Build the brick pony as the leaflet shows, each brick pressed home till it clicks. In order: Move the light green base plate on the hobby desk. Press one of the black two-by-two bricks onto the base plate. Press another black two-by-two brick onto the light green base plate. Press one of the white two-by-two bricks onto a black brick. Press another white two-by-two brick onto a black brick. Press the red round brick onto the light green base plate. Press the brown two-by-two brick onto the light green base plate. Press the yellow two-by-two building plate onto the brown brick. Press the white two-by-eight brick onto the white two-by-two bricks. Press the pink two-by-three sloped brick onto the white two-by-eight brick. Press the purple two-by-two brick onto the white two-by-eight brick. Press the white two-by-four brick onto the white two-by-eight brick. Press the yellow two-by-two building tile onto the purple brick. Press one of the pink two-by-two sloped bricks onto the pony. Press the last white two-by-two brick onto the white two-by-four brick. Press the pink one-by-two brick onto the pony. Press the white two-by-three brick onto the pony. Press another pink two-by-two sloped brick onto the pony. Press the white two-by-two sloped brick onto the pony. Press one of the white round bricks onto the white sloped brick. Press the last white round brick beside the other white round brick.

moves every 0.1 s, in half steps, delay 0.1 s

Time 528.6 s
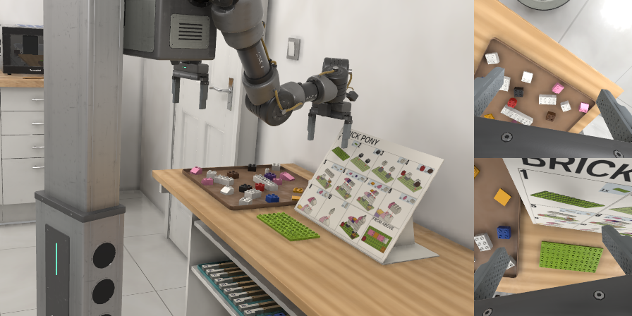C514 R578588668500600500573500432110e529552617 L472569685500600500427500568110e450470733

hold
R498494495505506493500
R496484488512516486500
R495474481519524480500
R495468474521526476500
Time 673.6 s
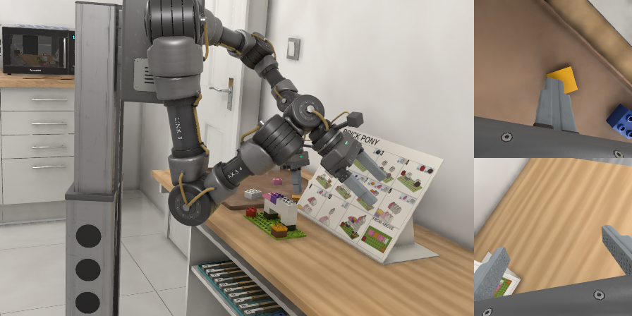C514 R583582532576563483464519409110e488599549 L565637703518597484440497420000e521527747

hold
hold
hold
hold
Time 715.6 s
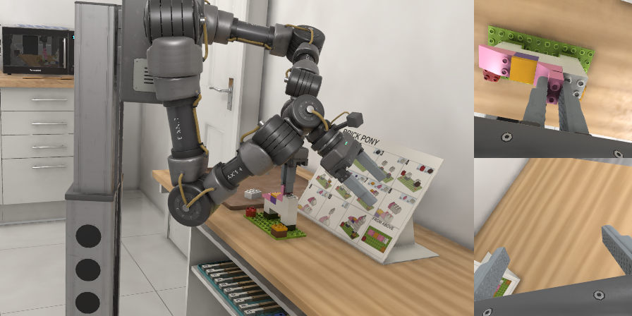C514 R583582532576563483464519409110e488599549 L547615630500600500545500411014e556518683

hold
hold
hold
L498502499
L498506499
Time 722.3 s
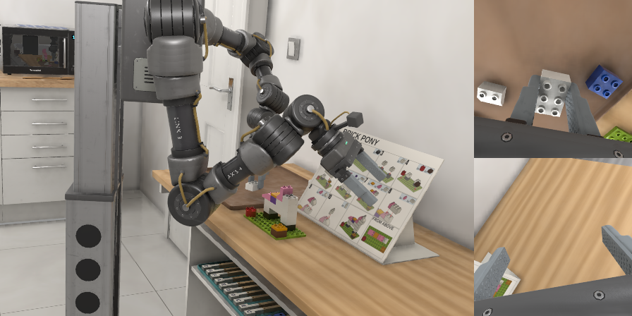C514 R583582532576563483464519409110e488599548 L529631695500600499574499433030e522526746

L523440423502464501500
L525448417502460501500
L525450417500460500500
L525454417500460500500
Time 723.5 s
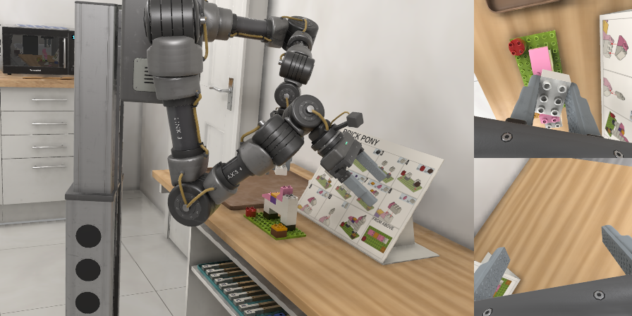C514 R583582532576563483464519409110e488599549 L543605646499600500600501508030e554511700

L525498417498460499500
L522500425500464500500
L517504438500470500500
L513510458501480498500
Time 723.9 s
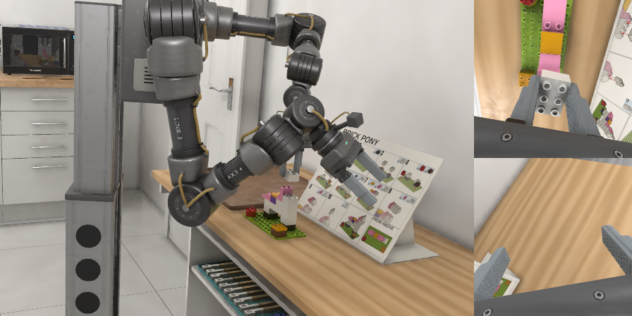C514 R583582532576563483464519409110e488599549 L548605630499600500594501535030e557509684

L506518479501488498500
L502522494
L500518500
L502510501
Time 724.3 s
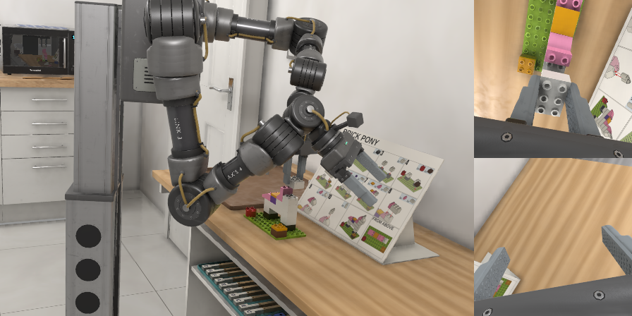C514 R583582532576563483464519409110e488599549 L550608624500600500589500545030e557512677

hold
hold
hold
L497506501
L497514503
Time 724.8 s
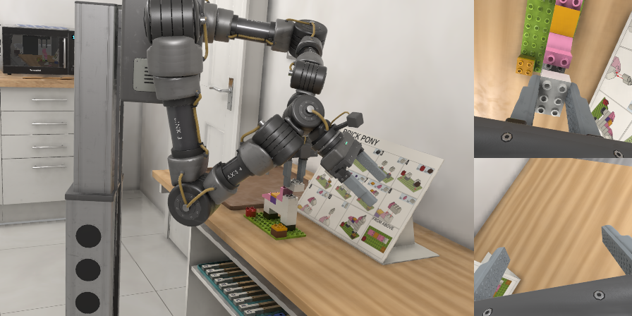C514 R583582532576563483464519409110e488599549 L550609624500600500589500545030e557513677

L497518503
L497518503
L498516504
L499516502
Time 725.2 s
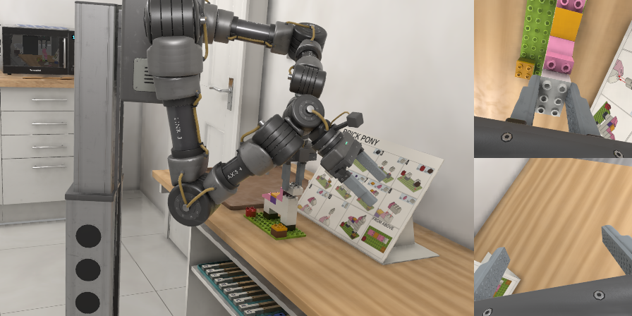C514 R583582532576563483464519409110e488599549 L549612624500600500589500545030e556516677

L499512502
L500510500
L500510500
L500514500
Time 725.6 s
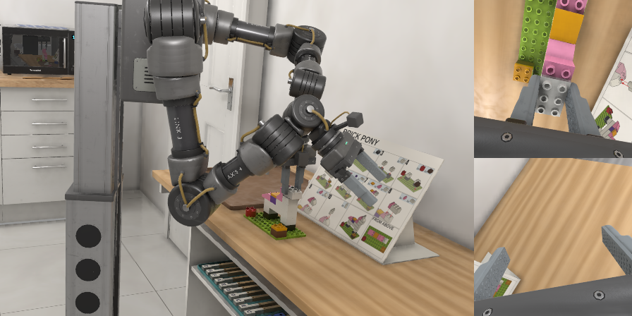C514 R583582532576563483464519409110e488599549 L549615624500600500589500545030e556518677

L500520500
L501520498
hold
hold
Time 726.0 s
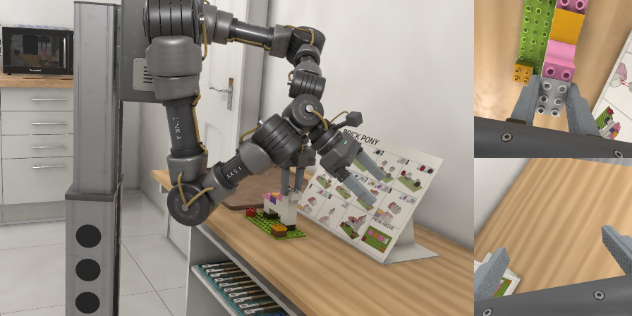C514 R582582532576562483464519409110e488599548 L549616624500600500589500545030e556519678

L500512500e500498494
L500506500e501496498
L500504500
hold
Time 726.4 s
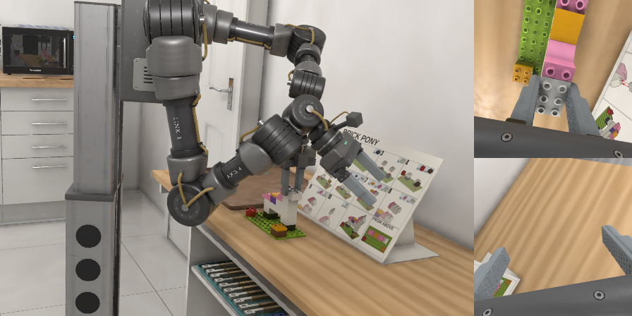C514 R582582532576563483464519409110e488599548 L549616624500600500589500545030e556518677

hold
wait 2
L500504500500500500510
L500504500500500500508
hold
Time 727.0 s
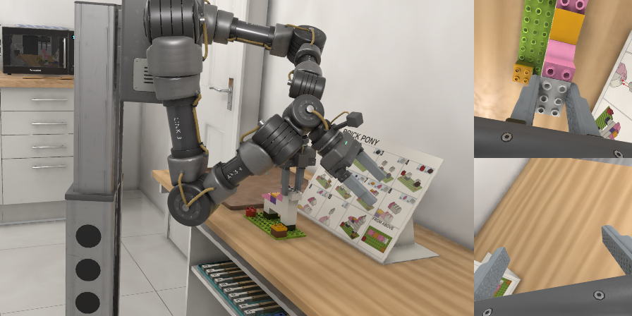C514 R583582532576563483464519409110e488599549 L549616624500600500589500545030e556518677

hold
hold
hold
L498488499
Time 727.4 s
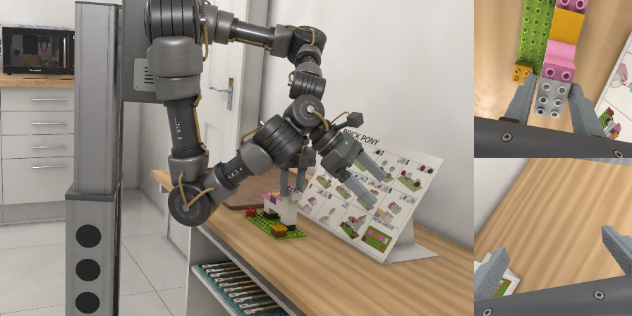C514 R583582532576563483464519409110e488599549 L549616624500600500589500545038e556518677

L500470500
L493454512500504500500
L481448535500510500500
L466458562500516500503
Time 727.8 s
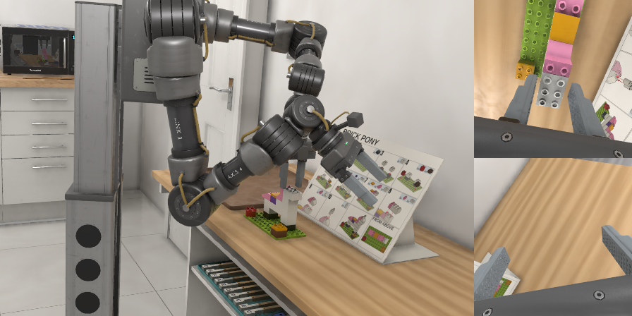C514 R583582532576563483464519409110e488599549 L548610626500600500590500543038e557514678

L455478583499522502500
L448496595499526502505
L446504599500528500500e483496584
L445506598502526501500
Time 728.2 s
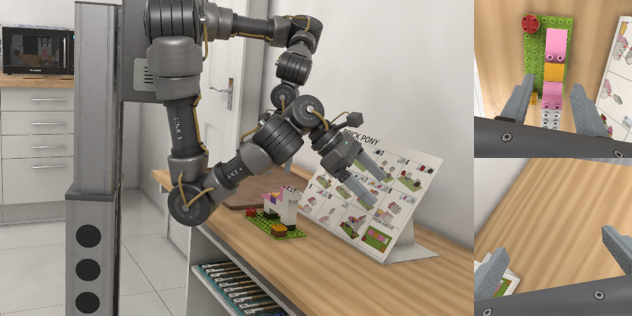C514 R583582532576563483464519409110e488599549 L539606643500600499596500528043e555510693

L445508598502526501500
L445512596502526501500
L445516596500528500500
L445520598499528502500
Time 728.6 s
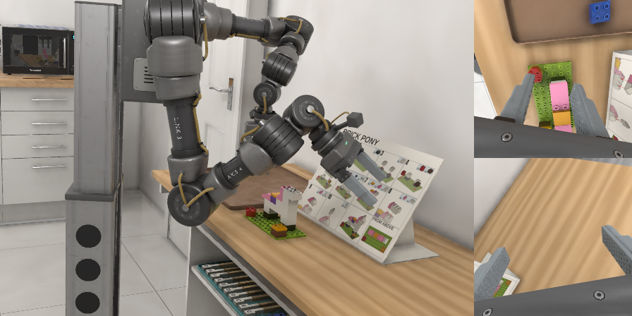C514 R583582532576563483464519409110e488599548 L528607663500600500600500510043e550511711

L445522596499526502500
L445524596500526500500
L446524595502526501500e413518607
L446524595502526501500
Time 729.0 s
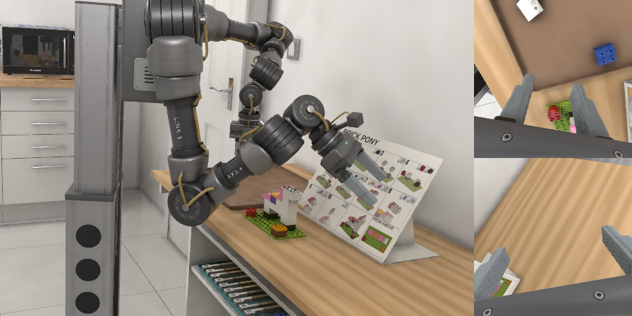C514 R583582532576563483464519409110e488599548 L517612683500600499600500490043e536517734

L446524595500526500500
L446524595500526500500
L445524596500528500500
L446524595501528498500
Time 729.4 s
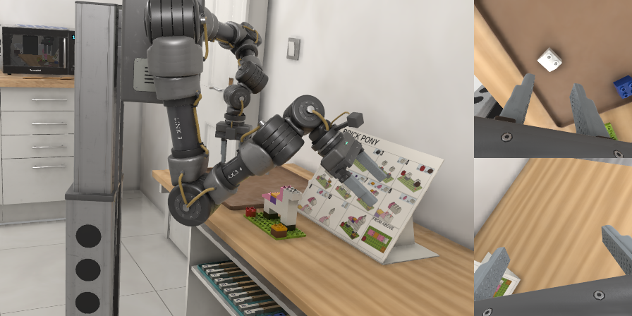C514 R583582532576563483464519409110e488599549 L507617703499600500596501472043e511520756

L446524595501526498500
L448524595500526500500
L449522594500528500500
L448522595500528500500
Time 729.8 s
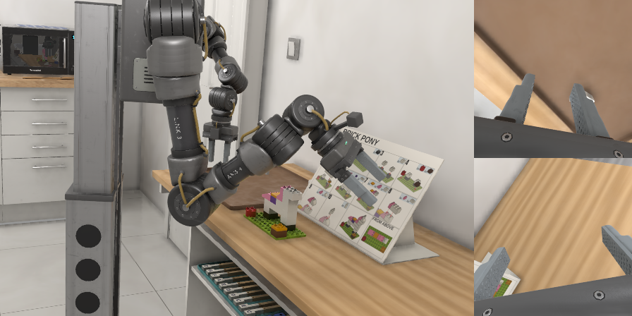C514 R583582532576563483464519409110e488599549 L496622723500600500589500455043e479517769

L446524595500528500500
L446524595500526500500
L449522592500526500500
L457518579500524500500
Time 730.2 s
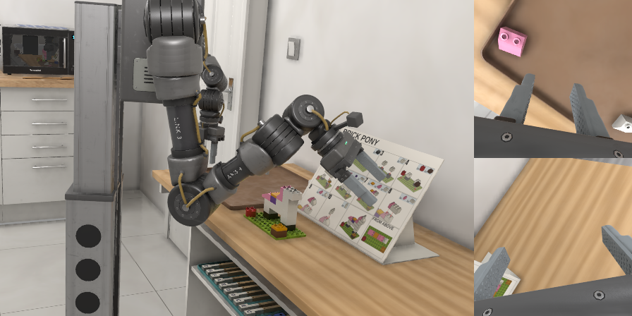C514 R583582532576563483464519409110e488599549 L485627742499600500579500439043e457511771

L466516562500518500500
L477510540501512498500
L485506526501508498500
L492504514
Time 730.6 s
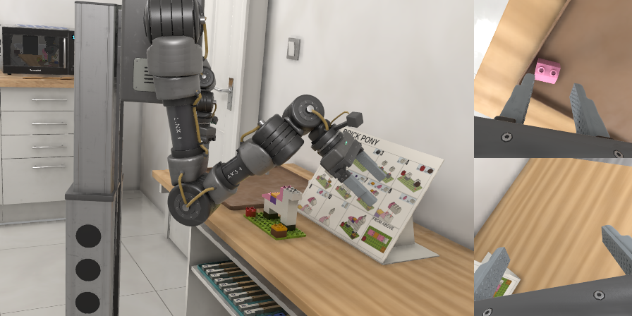C514 R583582532576563483464519409110e488599549 L479630754500600500571500430043e450508770

hold
L500500500
hold
hold
L500518500499500502500
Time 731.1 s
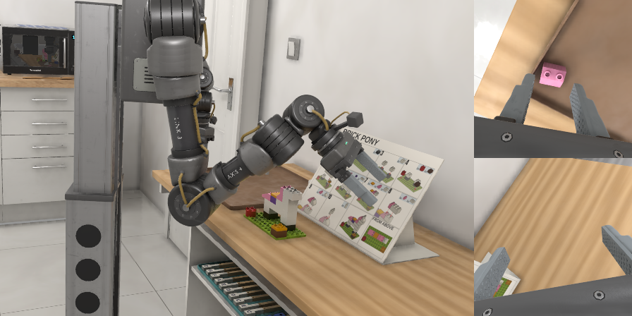C514 R583582532576563483464519409110e488599549 L478631755500600500571500429043e449507770

L502536501
L502542501
L500534500
L498520499
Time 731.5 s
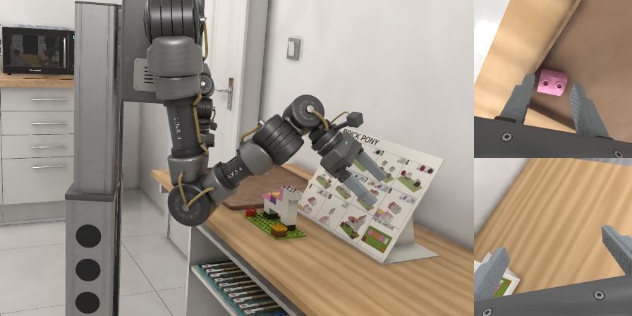C514 R583582532576563483464519409110e488599549 L478637756499600499571500429043e454510770

hold
hold
L500498500500502500460
L502498501500502500460
